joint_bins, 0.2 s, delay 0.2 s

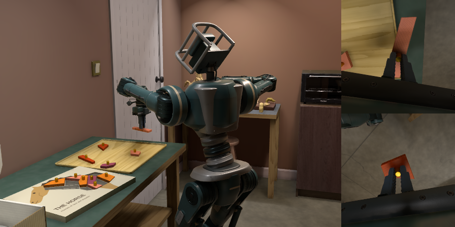R joints 110 73 -100 137 101 -93 144, 304 -266 159, -1 -1 -100, 99 16 -1, 12. L joints 103 11 -115 62 -68 77 63, 571 70 111, 0 0 -100, 29 -96 0, 12. Torso joints 423. Base. Camera -1333 1109 616, 82 -53 -20, -55 -84 -2

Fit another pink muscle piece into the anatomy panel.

128 128 128 128 128 128 128 0 128 128 128 129 128 128 128 1 128 111 150 150
